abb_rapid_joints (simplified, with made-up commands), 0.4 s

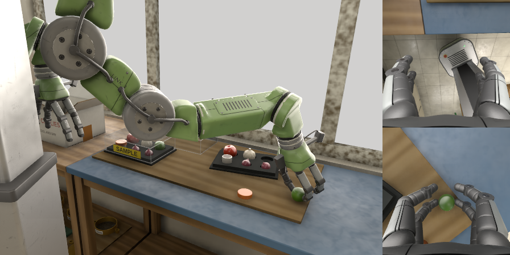R joints 70 -24 56 63 25 -83 110, 246 -629 43, 16 -38 -91, -91 -41 0, 31, tips 18 -23 146, 18 23 147, -18 25 147, -18 -24 147. L joints -31 -55 82 84 127 141 -143, 314 46 159, 1 -5 -100, -50 -86 3, 126, tips 18 74 147, 18 -74 147, -18 -74 147, -18 74 147. Torso joints 716. Base. Camera -479 -357 455, 94 4 -33, 4 -100 2
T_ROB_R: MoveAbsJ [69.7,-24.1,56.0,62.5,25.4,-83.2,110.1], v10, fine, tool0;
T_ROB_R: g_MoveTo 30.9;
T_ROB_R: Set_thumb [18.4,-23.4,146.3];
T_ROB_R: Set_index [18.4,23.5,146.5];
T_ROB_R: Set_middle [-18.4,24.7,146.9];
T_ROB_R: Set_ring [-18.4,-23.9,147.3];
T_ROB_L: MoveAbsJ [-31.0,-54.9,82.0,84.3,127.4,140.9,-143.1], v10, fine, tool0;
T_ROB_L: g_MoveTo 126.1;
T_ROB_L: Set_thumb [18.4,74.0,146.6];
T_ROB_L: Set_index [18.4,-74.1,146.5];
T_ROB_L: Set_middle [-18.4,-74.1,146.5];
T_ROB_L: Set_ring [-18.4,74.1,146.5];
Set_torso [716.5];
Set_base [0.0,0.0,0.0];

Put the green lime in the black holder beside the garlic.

T_ROB_R: MoveAbsJ [69.7,-24.2,56.0,62.6,25.4,-83.1,110.0], v10, fine, tool0;
T_ROB_R: g_MoveTo 18.7;
T_ROB_R: Set_thumb [18.4,-17.1,145.8];
T_ROB_R: Set_index [18.4,14.6,145.0];
T_ROB_R: Set_middle [-18.4,15.9,144.9];
T_ROB_R: Set_ring [-18.4,-13.8,145.2];
Set_base [-0.1,0.1,0.0];
